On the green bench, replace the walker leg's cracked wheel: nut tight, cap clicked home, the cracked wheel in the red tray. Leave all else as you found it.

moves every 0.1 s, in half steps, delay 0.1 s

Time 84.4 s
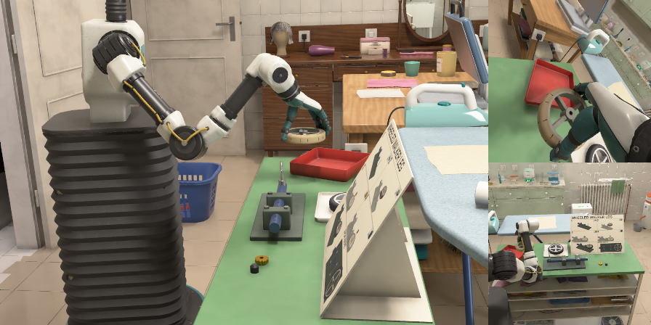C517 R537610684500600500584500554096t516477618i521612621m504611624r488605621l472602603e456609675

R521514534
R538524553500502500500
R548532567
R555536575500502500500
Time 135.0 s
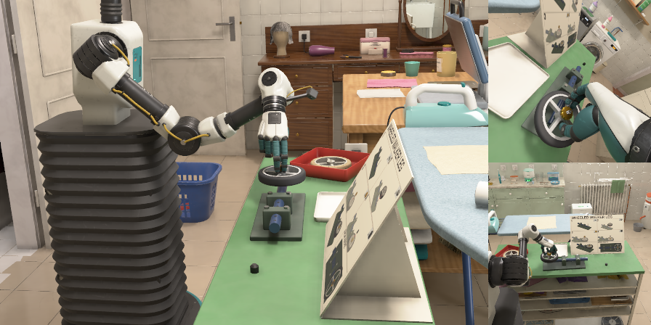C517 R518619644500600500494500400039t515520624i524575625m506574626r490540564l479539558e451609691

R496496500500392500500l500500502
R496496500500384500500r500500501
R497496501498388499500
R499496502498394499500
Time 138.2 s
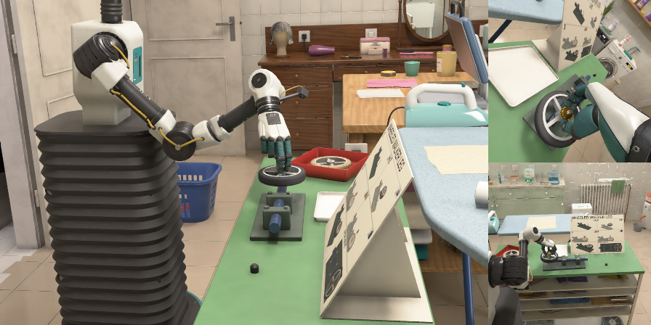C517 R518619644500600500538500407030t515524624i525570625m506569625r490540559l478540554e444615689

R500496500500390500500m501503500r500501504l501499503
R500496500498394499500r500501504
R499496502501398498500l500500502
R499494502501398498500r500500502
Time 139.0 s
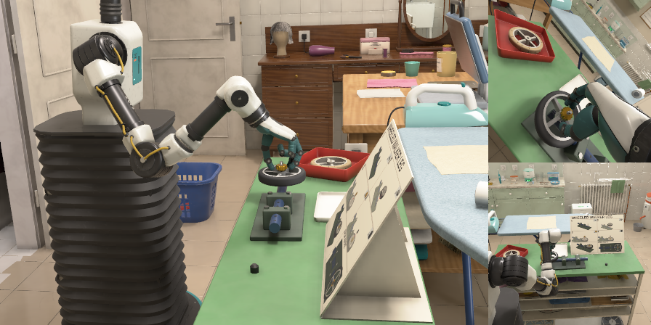C517 R518619644499600498593501536032t515523624i524570625m507570625r491540566l479539559e433611652

R499494502503400499500i500495500m500495500
Rt500503500i500495500m500495500
R497496501503506499500t500503500i500495500m500495500
R496496500502560501500t500499500i499500500m500495500
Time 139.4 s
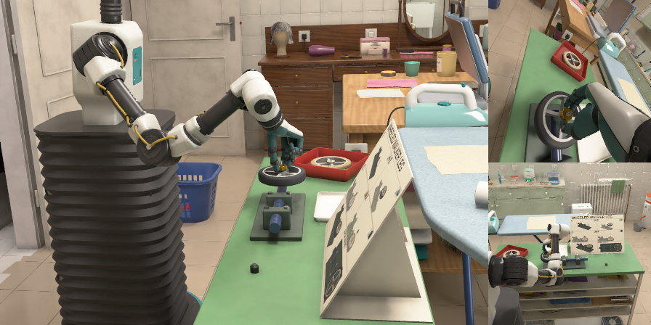C517 R519619644500600499562500579025t515525624i524565626m507565625r491540566l479539559e438605648

R496496500500594500500t500504499i499498499m499498499
R496498502500610500500t501510498i499494498m499494497r500501498l500501498
R496498502500610500500t501516496i499490497m499491496r500500497l501500497
R497498501500606500500l501501497
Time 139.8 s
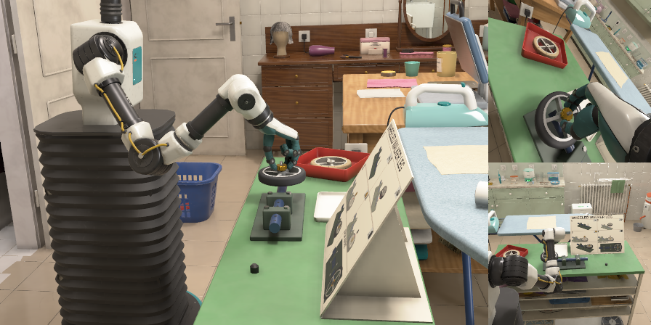C517 R518619644500600500597500523023t515527624i524565625m506565626r491540565l478539558e432615658

R497496501500602500500t502514496i498490497m500489496r500500497l501501498
R496496502499602502500r500500497l500500498
R496498502499602502500l500500498
R495498504499606502500r499500497l500500498
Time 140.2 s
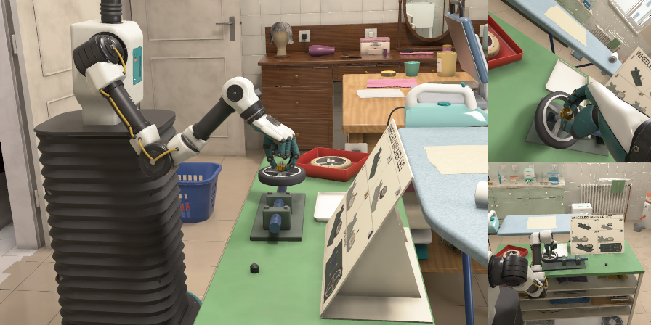C517 R518619644501600501591500459022t515528623i524564625m507565626r491540562l479540556e436619674

R497496505499608502500
R497498505498612503500t500514496m499490496r500501497l500501498
R497498505499614502500t500513497
R497496505499588502500t500506499i499495499m500495499r500500499
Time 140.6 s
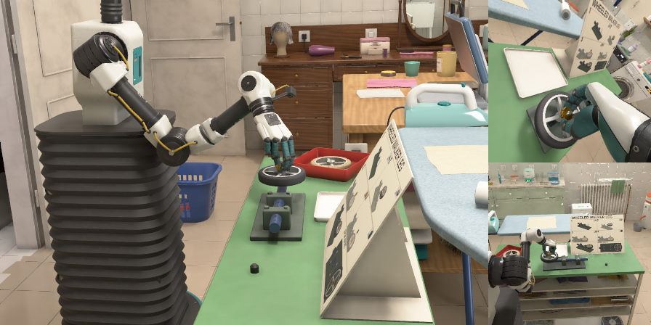C517 R518619644501600501535500406022t516528624i524564625m507565626r490540559l479540553e446614689

R497496505499548502500t501500500i500501500m501500500r500499502l500499501
R497496505499520502500t500498500i500503500m500503500
Rt500496500i500504500m500504500r500500501
R498496503500502500500t500492500i500508500m500509499r500500502l500500502
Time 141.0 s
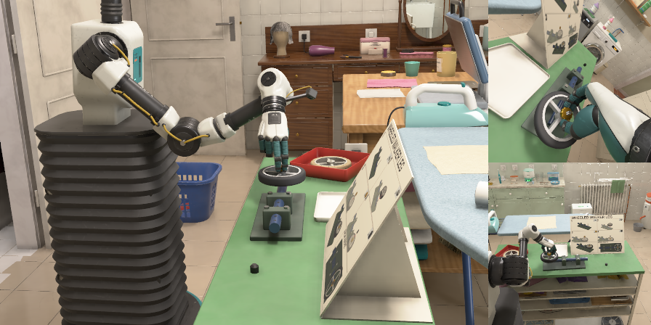C517 R518619644500600499492499400025t516526624i524567626m507567626r490540559l478540553e452608691

Rt500495500i500508499m500507499r500501504
Ri500505500
Rt499499500i500501500r500501503l500500502
R499496502500470500500r500500502
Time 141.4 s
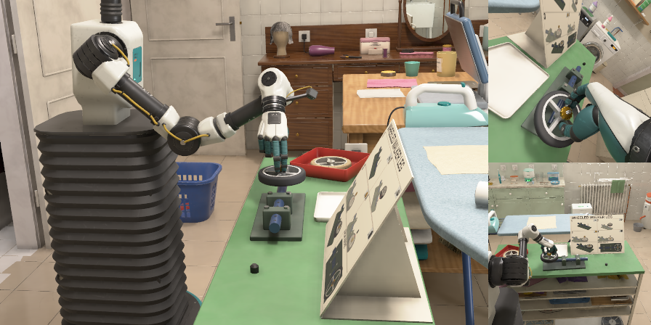C517 R518619644500600500491500400039t516520624i524575625m507575625r490540563l478540555e452608691

R499496502500422500500r500500502
R497498501500392500500r500500502l500500502
R496496500500384500500
R497496501498384499500
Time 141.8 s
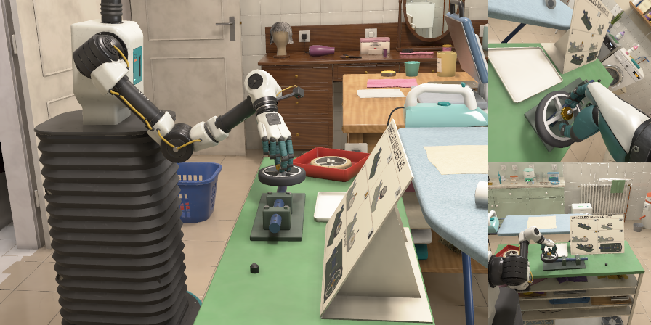C517 R518619644500600500548500412040t515520624i524574625m507575625r490540565l478540558e443616687

R499496502498392499500m500499500l501499502
R499496502500396500500
R499496502500398500500
R499496502503400499500t500504500i500495500m500496500
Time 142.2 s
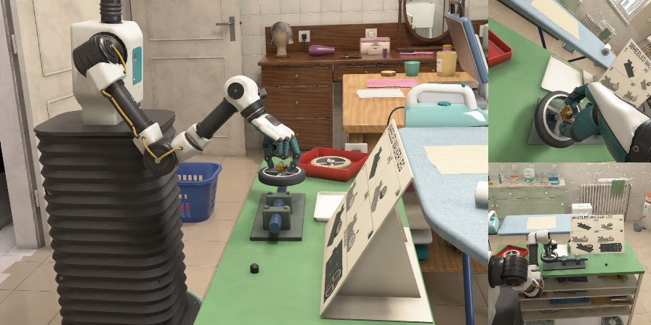C517 R518619644500600499596500473039t515520624i524574625m507574625r490540566l479539560e434618668

R499496502503398499500m500496500
R499496502502394501500i500495500m500496500
R499496502502390501500t500503500i500495500m500496500
R500494500502386501500i500495500m500496500
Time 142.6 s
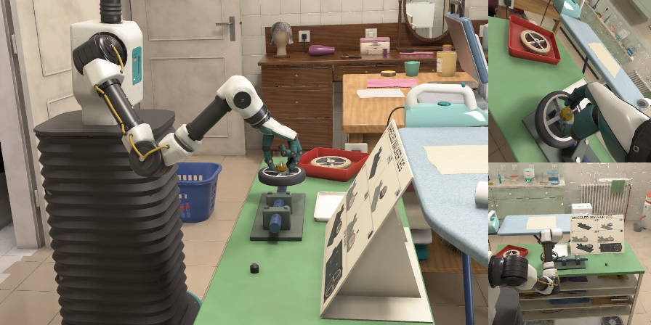C517 R518619644500600498593501538031t515523624i524570625m507570625r490540566l479539560e433612653

R500494500503420499500t500503500i500495500m500496500
R499494502503474499500t500503500i500495500m500496500
R496496500502534501500t500499500i500499500m500496500
R495496501500582500500m500498500
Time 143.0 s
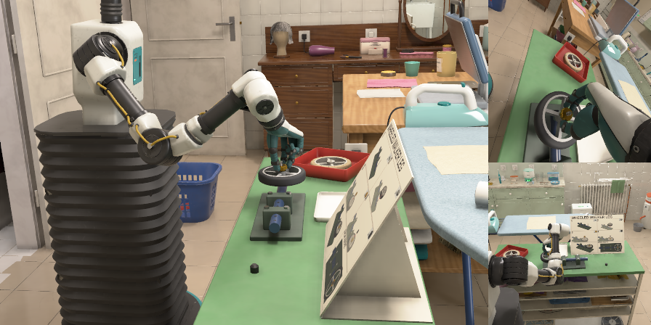C517 R519619644500600499562500578024t515525624i524564626m507565625r490540566l479539560e438605648

R495498501500606500500t500505499i499496499m500498499l500500499
R496498502500610500500t501512498i499492498m499494498r500500497l500500497
R499498502500606500500t501517496i498489497m499491496l501500497
R499498502498602499500r500500497
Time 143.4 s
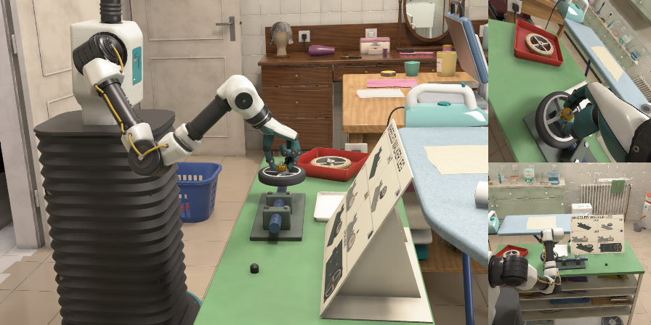C517 R518619644500600500599500514022t515528624i524564626m506566626r491540564l479539558e432616660

R497498501497600501500t501515496i498490497m500490496r499500497l501501497
R496498500499602502500
R496498500499604502500r500500497l500500498
R495498501499608502500r500501497l500500498
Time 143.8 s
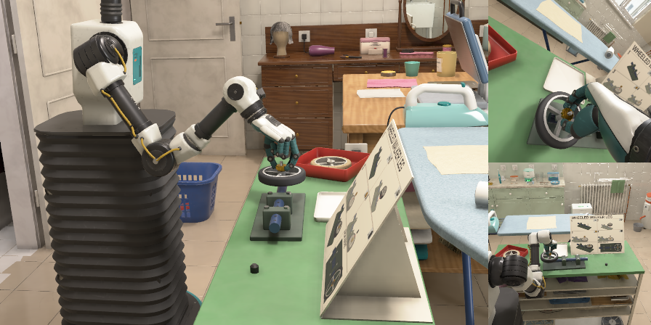C517 R518619644501600501582500443021t515528624i524563626m507565625r490540561l479540555e439618682

R496498502498612503500
R495498504498612503500r500501497l500501498
R495498504498604503500t500511497i498493498m499493498r500500499
R495496504499568502500t500503499i500498499m500498499r500500501l500500501
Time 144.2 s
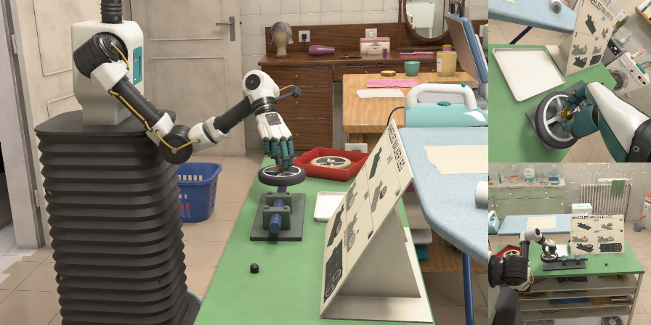C517 R518619644501600500515500401021t516528624i525564626m507566625r490541558l479540552e450610691

R495496504499522502500t500499500i500501500m500501500
R495498504499458502500t500497500i500503500m500503500r500500501
R495498501501406503500t499495500i499506500m500505500
R496498500502384501500t499492500i499510499m500508499r500500502l500500502
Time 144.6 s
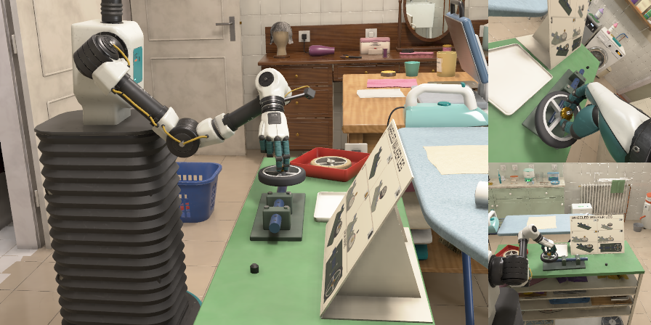C517 R518619644500600500517500401027t516526624i525568626m507568626r490541559l478540554e447613691

R498496499500382500500t499494500i499508499r500500504
R501496498498386499500i500503500m500503500
R503496499498394499500i500499500r500501503l500500502
R499496502500396500500m500499500r500500502
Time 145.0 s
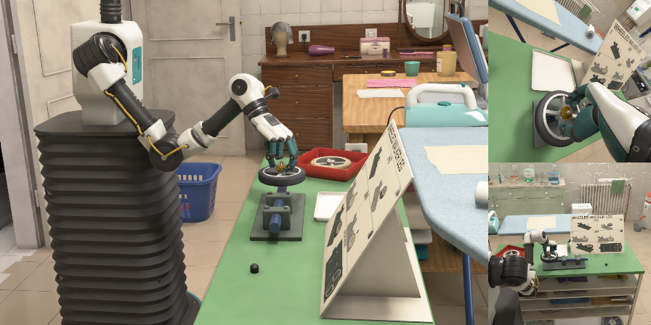C517 R518619644500600499584500446041t515520624i524576625m507575625r490541563l478540556e437618676

R499496502501398498500r500500502l500500502
R499496502501398498500t500504500i500495500m500495500r500499502l501499503
R499494502502396501500
R499494502502390501500i500495500m500496500
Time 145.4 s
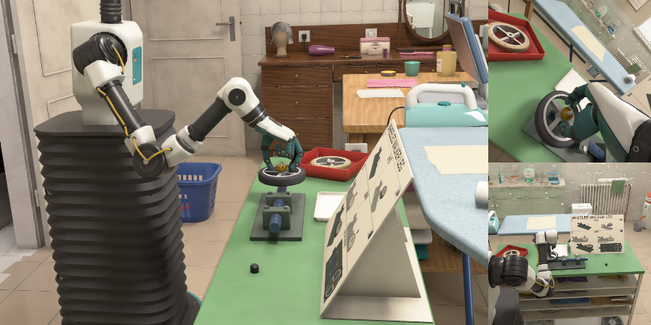C517 R518619644500600499600500509038t515520624i524573625m507573625r490541565l478540558e432616660

R500496500503386499500t500503500i500495500m500495500
R500494500503398499500i500495500m500495500
Rt500503500i500495500m500495500
R499494502501502498500t500503500i500495500m500495500
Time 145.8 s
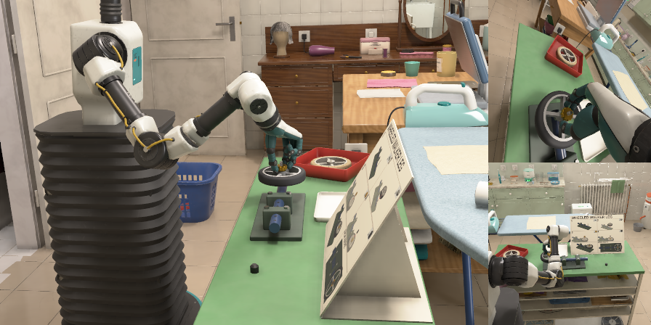C517 R519619644500600499560501580026t515525624i524566625m507566625r490540566l479539560e440604648

R495496501500560500500t500500501i499500500m500495500
R495496501500596500500t500503499i499498499m500498499
R496498502501610498500t501510498i499495498m499495497r500500498l500500498
R497498501501610498500t502516496i499491498m499492496r500500497
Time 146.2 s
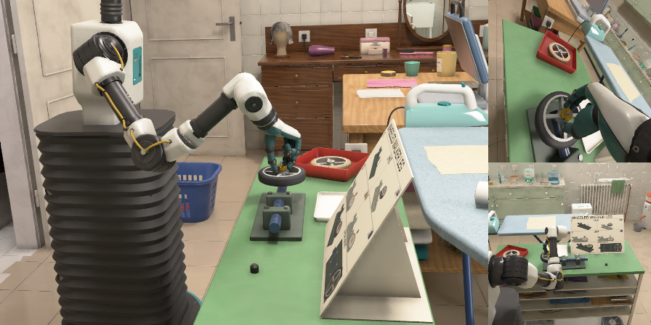C517 R518619644500600500590500544024t515526624i524565625m507566626r490540566l479539560e432613653

R497496501500606500500m499491496l501500497
R499496502499602502500t501514496i498490497m500490496r500500497
R498496503497602501500r500500497l501501497
R496496502497602501500
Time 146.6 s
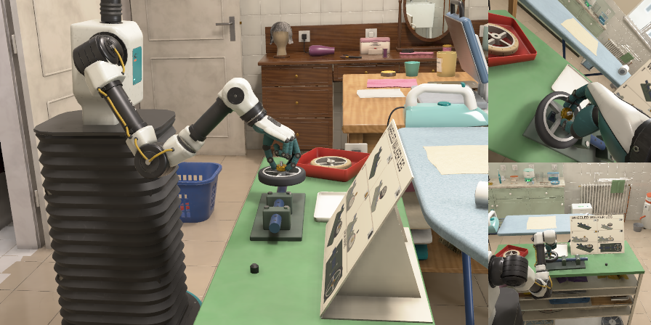C517 R518619644500600501595500469021t515528624i524564625m506565625r491540562l479539556e436619674

R496496502499606502500m499491497r500500497l500500498
R496498502499610502500l500500498
R497498505499614502500r499501497l500500498
R497496505499614502500r499500498
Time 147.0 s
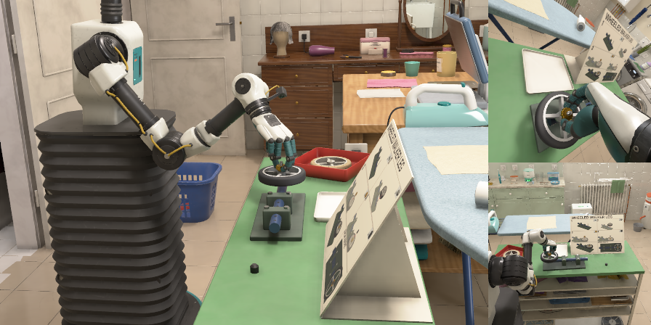C517 R518619644501600501544500410021t516528624i524564625m506565625r491540559l479540553e446614690

R497496505498588503500t500506499i499495499m500496499r500500499
R497496505498548503500t500499500i500501500m501500500r501500501l500500501
R495496504501520503500t500498500i500502500m500502500
R495496504502506501500t500496500i500504500m500504500
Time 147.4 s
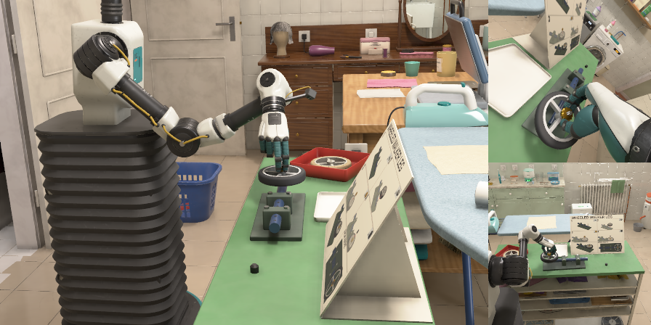C517 R518619644501600499493499400024t516527624i524566626m506566626r491540558l479540553e452608691

Rt500492500i500508499m499509499r500500502l500500502
Rt500494500i500508499r499498503l501499503
R501498503i500505500m500504500l501498503
Rt499499500r499500502l500499503
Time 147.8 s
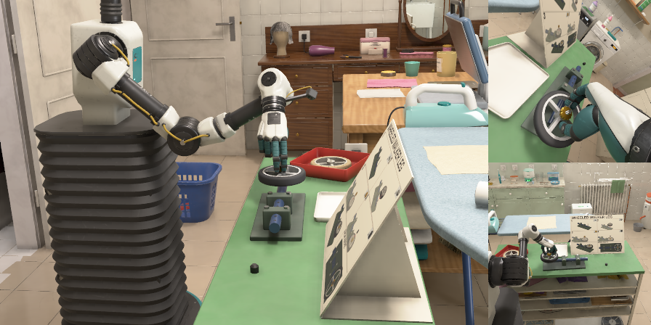C517 R518619644500600500491500400039t516520624i524574625m506574625r491539561l479539556e452608691

Rr500500502
R499496502i500499500r500500502
Rr500500502l500500501
Rl500500501
Rr500501501
Rr500501501l500501501
R499498502500490500500r500501501
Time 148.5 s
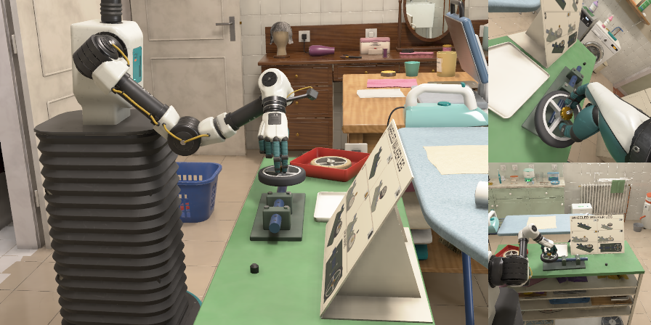C517 R518619644500600500491500400039t515519624i524574625m506574625r490540565l478538559e452608691

R499496502500454500500
R497496501500418500500r500500501
R496496500498400499500
R497496501498398499500t500504500i500495500m500495500
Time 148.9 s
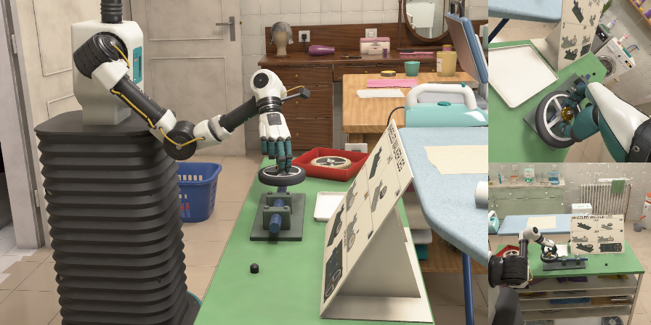C517 R518619644500600500532500405039t515519624i524574625m506574625r490540566l478539559e445614689

R499496502500398500500
R499496502500398500500t500504500i500495500m500495500
R499496502500400500500t500503500i500495500m500495500
R499496502501410498500t500503500i500495500m500495500
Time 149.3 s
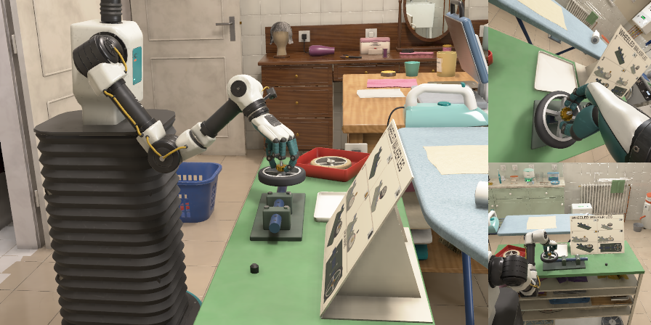C517 R518619644500600499588500453030t515523624i524569625m506568625r490540566l478539560e436618674

R499496502501448498500t500503500i500495500m500495500
R498496503503496499500t500503500i500497500m500497500
R497498505502544501500t500504501i499500500m500500499
R497498505500578500500t501505499i499496499m500496498r500500499
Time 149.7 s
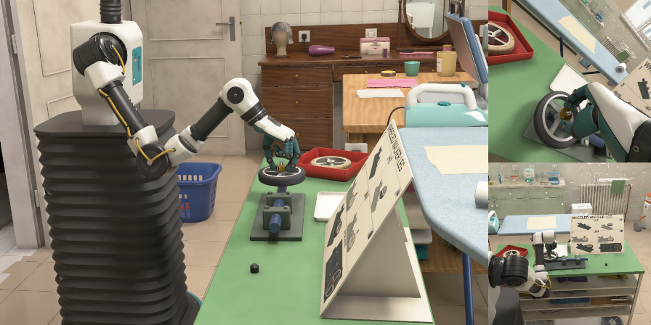C517 R518619643500600500597500477024t514526624i524566626m506565626r490540566l478539560e435618671

R498498503500594500500t502511497i499493498m500493497r500500497l501500498
R498498503500598500500t502515495i499490497m500489496
R498496503499598502500r500500497l501501497
R498496503499598502500t502515496i498490497m500489496r500500497
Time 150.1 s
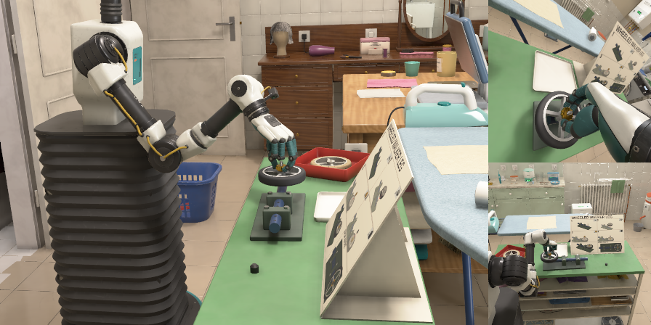C517 R518619644501600500562500422021t515528624i524564625m506565625r490540563l479539558e443616687

R498496503500600500500r500500497l501500498
R498496503500592500500t502511497i499493498m499492497l500500499
R497496505499564502500t502504499i500498499m499497499r500500501
R495496504499534502500t503499500i500502500m500501500l500500501
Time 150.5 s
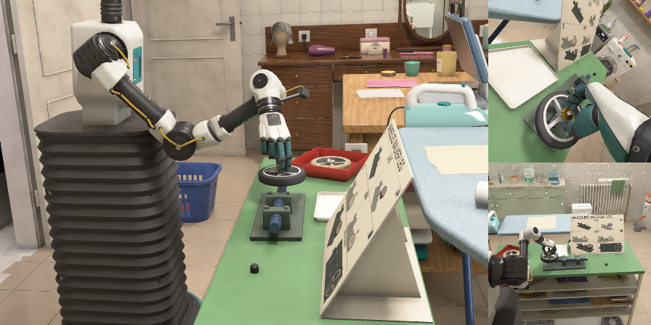C517 R519619644501600500501500400021t511528624i525563625m507565626r490540561l479540555e451609691

R495496504500514500500t504497500i499504500m500502499
R495496504500506500500t503495500i499505500m500504499
Rt502491500i499509500m500508499r500500502l500500502
Rt501494500i499508500m500507500
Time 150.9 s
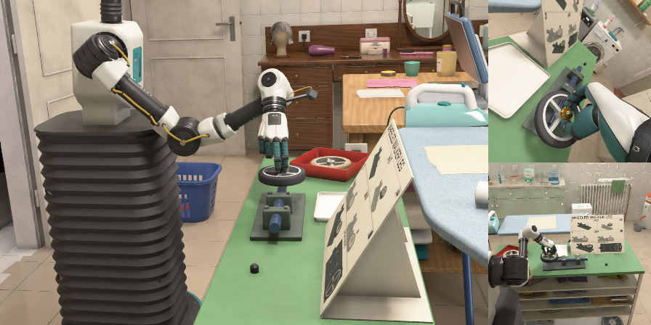C517 R518619644501600500492500400030t515524624i524569625m507569625r490540562l479540556e452608691

Ri500504500m500503500r500500502
R500496500500492500500t500500501r500500502l500500501
R502498501500452500500i500499500
R501500503500410500500l500499501
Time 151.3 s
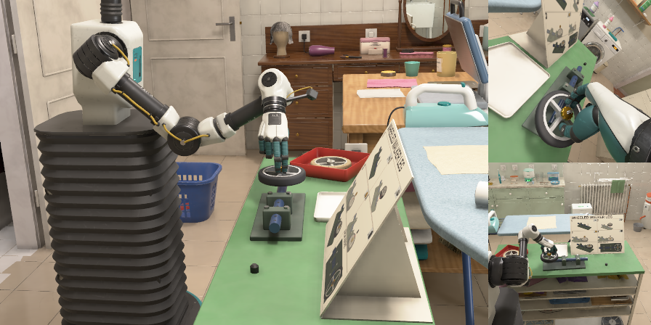C517 R519619644500600500498500400040t515519624i524575625m507574625r490540565l479540558e450610691

R498498503498390499500
R496496502498386499500
R496496502498388499500
R497496501500390500500
